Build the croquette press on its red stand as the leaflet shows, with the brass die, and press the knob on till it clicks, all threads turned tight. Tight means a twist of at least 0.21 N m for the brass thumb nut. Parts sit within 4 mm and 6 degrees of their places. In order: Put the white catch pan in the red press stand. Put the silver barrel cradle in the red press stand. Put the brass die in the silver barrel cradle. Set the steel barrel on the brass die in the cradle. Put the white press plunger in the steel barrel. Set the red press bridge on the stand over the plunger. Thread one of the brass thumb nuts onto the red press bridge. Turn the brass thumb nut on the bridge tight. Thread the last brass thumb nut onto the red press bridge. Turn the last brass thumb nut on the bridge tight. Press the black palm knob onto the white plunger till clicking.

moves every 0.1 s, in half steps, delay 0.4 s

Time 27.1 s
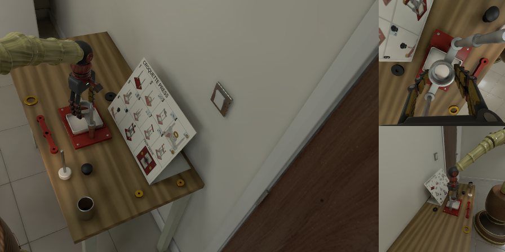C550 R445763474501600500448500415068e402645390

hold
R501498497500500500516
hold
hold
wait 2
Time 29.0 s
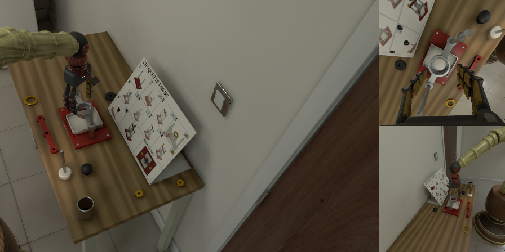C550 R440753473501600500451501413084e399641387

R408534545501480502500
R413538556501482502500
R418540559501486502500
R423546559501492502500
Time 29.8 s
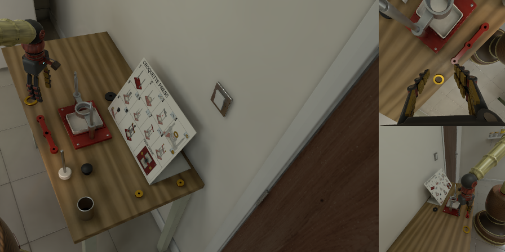C550 R400761488501600499473499404069e384643394

R485532507
R494520502503500501500
R497510499
hold
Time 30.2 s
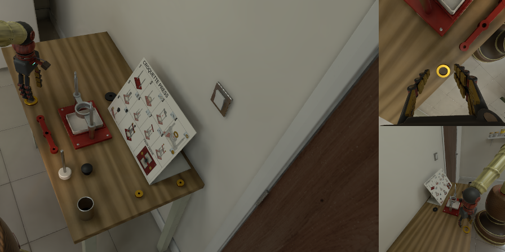C550 R389772496501600499474499403069e380651404

hold
R499496498
hold
hold
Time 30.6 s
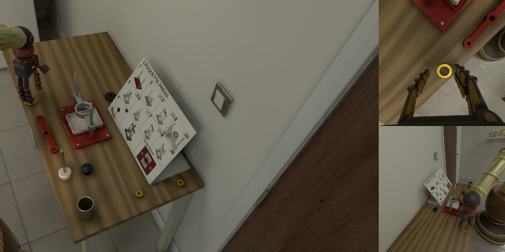C550 R388777497501600500474500403069e380653407

R491504492
R484512489
R484522489
R489526493501500502477
R496524495
R499516498
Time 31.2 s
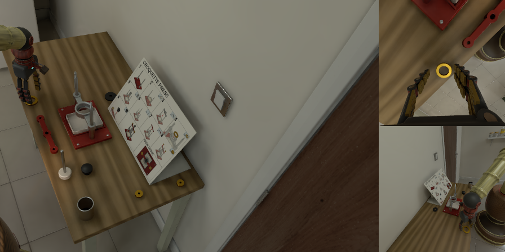C550 R387778497500600500474500403069e379653407

hold
R499498498
hold
hold
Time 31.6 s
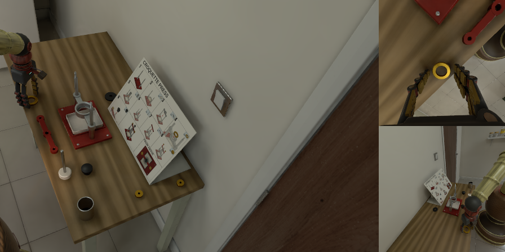C550 R385784496500600500474500403069e379655408

hold
R501484497
R503470497
R510446492502500499490
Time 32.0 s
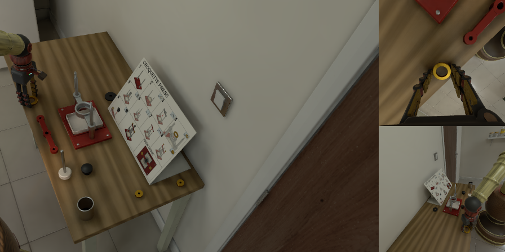C550 R385784496500600500474500403052e379656408

R522430484500502500500
R544420473500514500500
R563422462500526500500
R573426455500534500500
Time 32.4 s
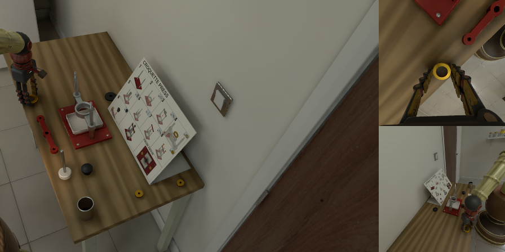C550 R385781496500600500474500403052e379655407

R577430451497536499500
R580434450497534499500
R583438451497530499500
R589442456499520498500
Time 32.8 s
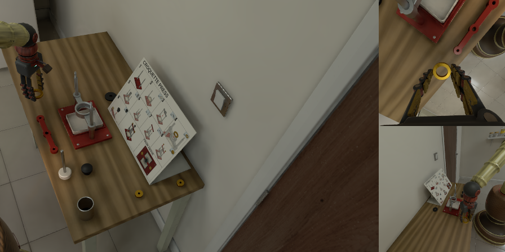C550 R394767491500600501465501406051e382646398

R592450461
R597464468
R600476477
R593494488
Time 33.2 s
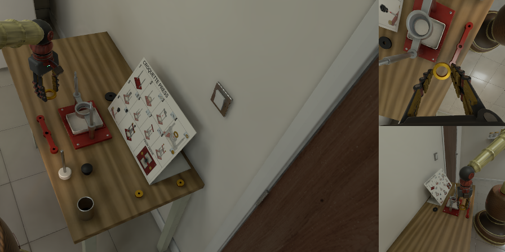C550 R413752480500600501441500419051e387639388

R580510494
R556524496
R533528498
R516524497
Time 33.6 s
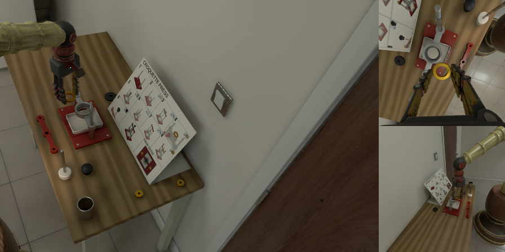C550 R434746474500600500440500420051e394638383

R506516498
hold
hold
R499496498
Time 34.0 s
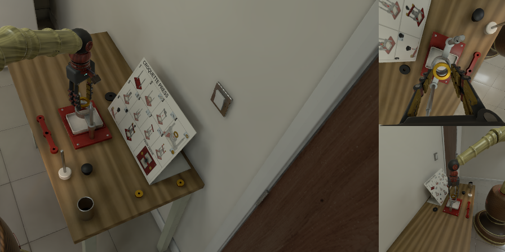C550 R444751474500600500440500420051e400641386

hold
hold
hold
R499502498
R499510498
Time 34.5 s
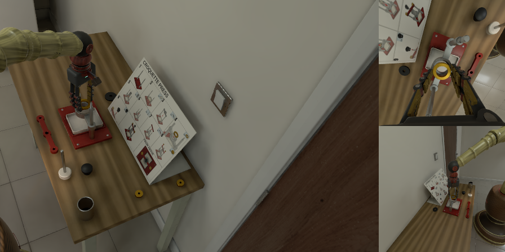C550 R445753474501600500440500420051e401642387

R499516498
R499518498
R499514496
R499508496
hold
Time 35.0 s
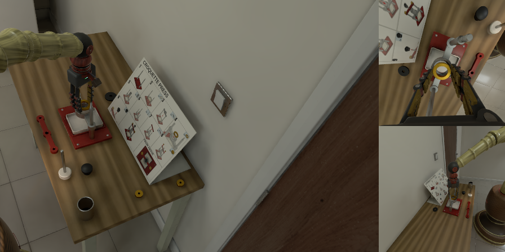C550 R445755474501600500440500420051e401642388

hold
R499498498500500500512
hold
hold
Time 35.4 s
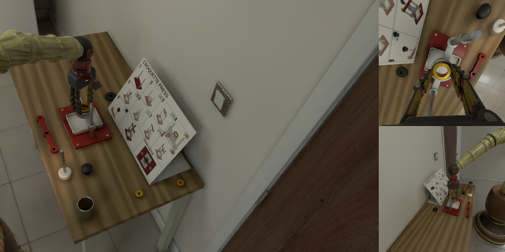C550 R445758474501600500440500420051e402643389

hold
R501498496
hold
hold
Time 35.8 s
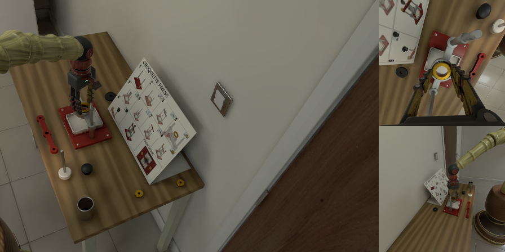C550 R445758474501600500440500420051e402644389

hold
R499484498
R502470493500502500500
R510448478502508499500
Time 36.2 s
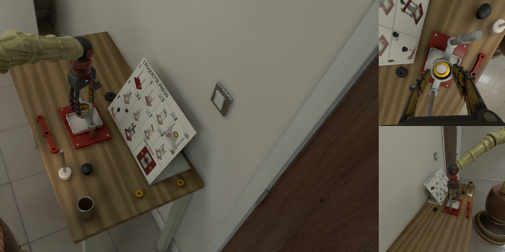C550 R445759474500600500440500420063e402644389

R520436460504516499500
R534430438508532497500
R542436423508548497510
R544444412509558497500
R541454408511562496500
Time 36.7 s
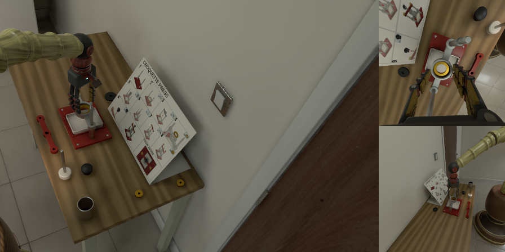C550 R446754472501600500438500421063e401641386

R534466400511564496500
R528478394509562497500
R519490391512562498500
R512500391512562498500
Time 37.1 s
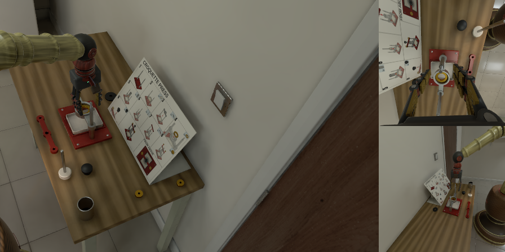C550 R454741458504600506417506445063e398633371

R505508389512560498500
R503514389512558498500
R501518390514558497500
R500522392514560497500
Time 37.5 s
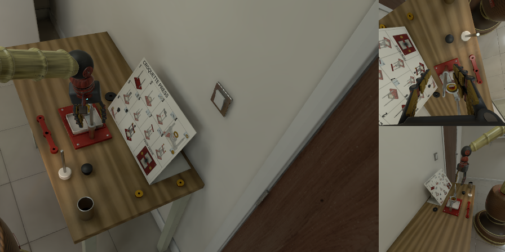C550 R460736436510599512401512489063e390627353

R500526392514562497500
R500530392515562499500
R501532396516560499500
R503534400514558497500
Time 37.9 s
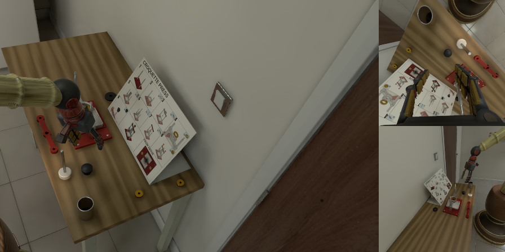C550 R460739413518597517406511533073e379625338

R503534413512550498500
R503534427508540499500
R505532446504528499500
R506530462499516498500
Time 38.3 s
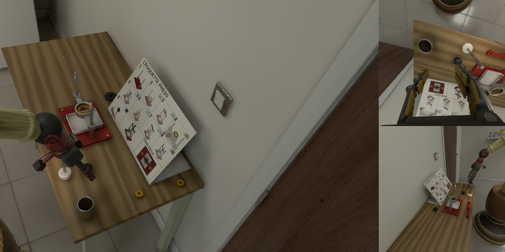C550 R460746391527594519431505572073e367626329

R506524479497508499500
R503516489
R501506496500500500500
hold
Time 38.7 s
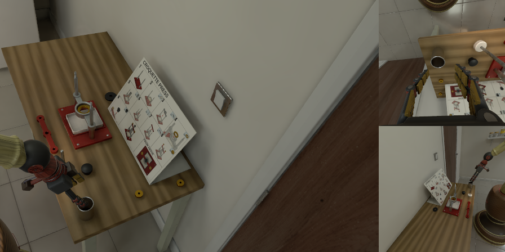C550 R461754375533593517456499590073e362627327

hold
hold
hold
R500498500
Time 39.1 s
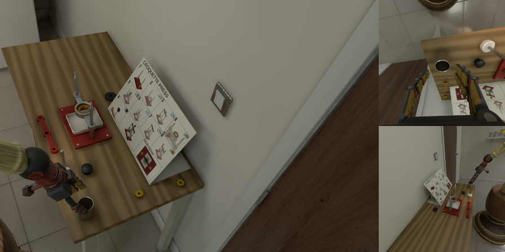C550 R462758373534593515460500591073e364628328

hold
hold
hold
R500506500
R503516501
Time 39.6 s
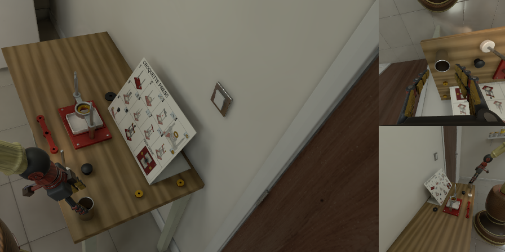C550 R462758373534593515459500591073e364628329

R505528503
R508538504
R508540504
R505538503
R504530501
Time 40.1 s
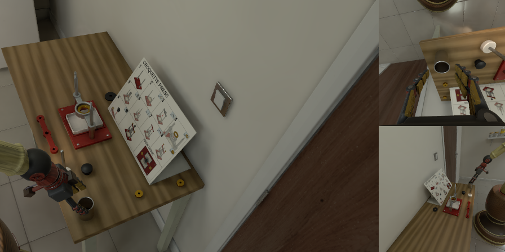C550 R462761373534593515459500591073e366628329

R504526499500500500473
R504516499
R500510500
hold
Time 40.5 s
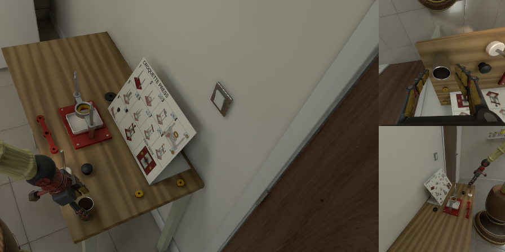C550 R464769374534593515459500591073e374629333

R499498498
hold
hold
R499486498
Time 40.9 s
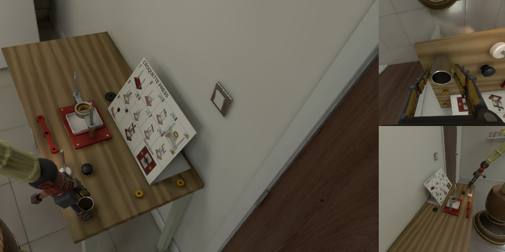C550 R464773375534593515459500591064e379630335

R499472498
R498452501502500499490
R496434506500498500500
R494416519500494500500
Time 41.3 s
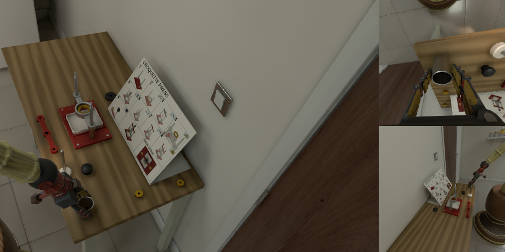C550 R464773375534593515459500591053e379630335

R490408535500490500500
R483410552500484500500
R477416564500480500500
R474424574503478501500
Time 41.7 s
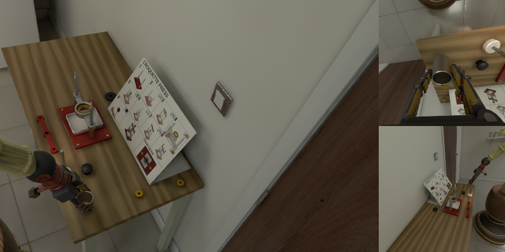C550 R464762376534593515458500591052e372628332

R472434581503476501500
R470442586503476501500
R466448589502476499500
R465454592503474501500
